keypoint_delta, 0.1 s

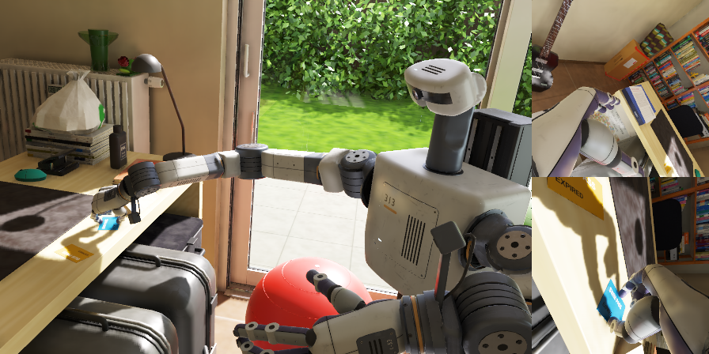R -398 630 1257, -9 82 57, -99 -1 -14, 19, tips 13 24 123, 14 74 125, 6 44 67, -10 40 60, -21 40 54. L 41 335 480, -66 18 73, 69 -25 68, 96, tips 15 12 123, 21 -106 124, 4 -106 125, -13 -107 122, -28 -104 102. Base. Camera 643, 2 35 94, 100 -7 0

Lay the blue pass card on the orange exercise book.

R498493501490500498519501502t503508499i503488498m500500497r500501498l500500499 L498500501500500500500501500 B500500500
